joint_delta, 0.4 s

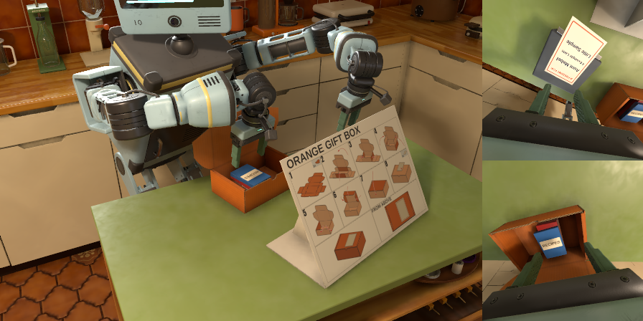R joints 133 18 -92 86 115 -97 69, 480 -53 139, -21 1 -98, 0 -100 -1, 81. L joints 142 41 -110 80 -65 99 38, 541 290 136, -21 -1 -98, 3 -100 0, 45. Torso joints 385. Base. Camera 1282 -754 762, -66 55 -51, 65 76 -2

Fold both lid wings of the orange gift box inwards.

R517583529560479475261460 L526541550640494470384495 B500500500
